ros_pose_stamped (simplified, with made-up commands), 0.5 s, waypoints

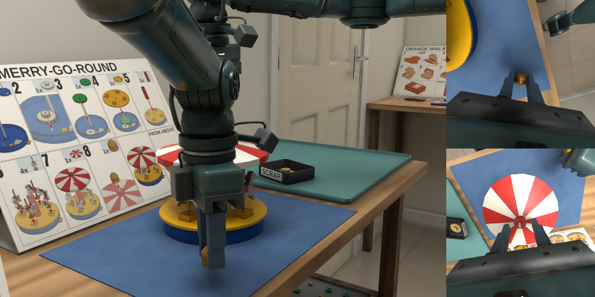R 506 33 171, 0 -1 -100, 0 100 -1, 44. L 390 184 39, -1 0 -100, -82 58 0, 25. Base. Camera 56 610 293, 58 -79 -22, -81 -59 -1
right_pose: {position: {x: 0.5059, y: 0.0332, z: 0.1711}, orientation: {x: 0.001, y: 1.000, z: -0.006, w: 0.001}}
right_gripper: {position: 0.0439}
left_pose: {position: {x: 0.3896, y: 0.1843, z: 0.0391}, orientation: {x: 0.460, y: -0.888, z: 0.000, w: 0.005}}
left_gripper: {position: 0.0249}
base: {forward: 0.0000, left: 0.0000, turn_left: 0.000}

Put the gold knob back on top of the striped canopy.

right_pose: {position: {x: 0.4962, y: -0.0064, z: 0.1901}, orientation: {x: -0.039, y: 0.998, z: -0.002, w: 0.055}}
left_pose: {position: {x: 0.3900, y: 0.1838, z: 0.0757}, orientation: {x: 0.460, y: -0.888, z: 0.000, w: 0.005}}
left_gripper: {position: 0.0009}
base: {forward: -0.0002, left: -0.0002, turn_left: 0.000}
